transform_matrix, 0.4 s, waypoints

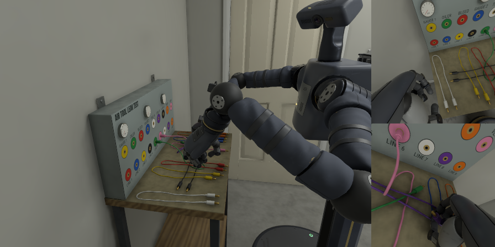R 554 -128 862, 0 0 -100, 87 -50 0, 0, tips 17 42 105, 19 53 107, 7 44 65, -10 42 59, -22 40 54. L 451 361 1040, -22 -39 -89, -94 -17 31, 11, tips 17 -28 106, 18 -65 108, 7 -43 75, -10 -40 66, -22 -39 60. Base. Camera 369 932 1369, 22 -91 -35, -98 -22 -5
right matrix: 0.500 0.866 -0.003 0.554 0.866 -0.500 -0.001 -0.128 -0.002 -0.002 -1.000 0.862; gripper: 0.000; thumb: 0.017 0.042 0.105; index: 0.019 0.053 0.107; middle: 0.007 0.044 0.065; ring: -0.010 0.042 0.059; little: -0.022 0.040 0.054
left matrix: 0.275 -0.935 -0.222 0.451 -0.904 -0.174 -0.390 0.361 0.327 0.308 -0.893 1.040; gripper: 0.011; thumb: 0.017 -0.028 0.106; index: 0.018 -0.065 0.108; middle: 0.007 -0.043 0.075; ring: -0.010 -0.040 0.066; little: -0.022 -0.039 0.060
base: 0.000 0.000 0.000

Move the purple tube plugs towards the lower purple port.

right matrix: 0.502 0.865 -0.005 0.555 0.865 -0.502 0.002 -0.128 -0.001 -0.005 -1.000 0.862; gripper: 0.023; thumb: 0.017 0.022 0.107; index: 0.016 0.078 0.106; middle: 0.007 0.044 0.076; ring: -0.010 0.041 0.064; little: -0.021 0.040 0.058
left matrix: 0.279 -0.934 -0.222 0.451 -0.902 -0.176 -0.394 0.361 0.329 0.310 -0.892 1.040; thumb: 0.018 -0.027 0.107; index: 0.018 -0.066 0.108; ring: -0.010 -0.040 0.067; little: -0.021 -0.039 0.058
